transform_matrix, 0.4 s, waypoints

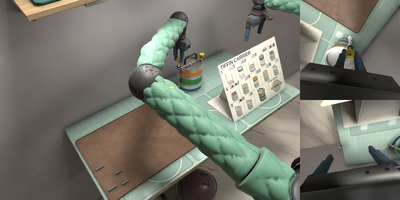R 732 -519 241, 0 0 -100, 1 100 0, 110. L 871 -79 224, 0 0 -100, 97 23 0, 25. Base. Camera 65 690 946, 61 -42 -67, -62 -78 -8
right matrix: -1.000 0.007 -0.003 0.732 0.007 1.000 0.000 -0.519 0.003 0.000 -1.000 0.241; gripper: 0.110
left matrix: -0.228 0.974 -0.001 0.871 0.974 0.228 -0.004 -0.079 -0.004 -0.002 -1.000 0.224; gripper: 0.025
base: 0.000 0.000 0.000

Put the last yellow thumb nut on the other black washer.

right matrix: -1.000 0.007 -0.004 0.732 0.007 1.000 0.001 -0.519 0.004 0.001 -1.000 0.241
left matrix: -0.228 0.974 0.000 0.871 0.974 0.228 -0.005 -0.079 -0.005 -0.001 -1.000 0.203; gripper: 0.000
